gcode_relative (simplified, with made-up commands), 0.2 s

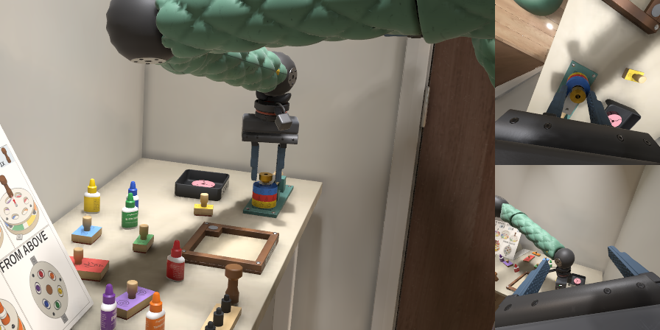R 656 -157 407, 65 76 -7, 72 -59 36, 110. L 746 9 76, 0 0 -100, 66 75 0, 38. Base. Camera -376 1158 580, 69 -67 -29, -68 -73 7

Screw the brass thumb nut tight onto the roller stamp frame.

T1 G91 G1 X-0.1 Y-0.3 Z0.0
T2 G91 G1 X0.5 Y-0.2 Z0.4 A0.1 B0.0 C6.5 S38.2
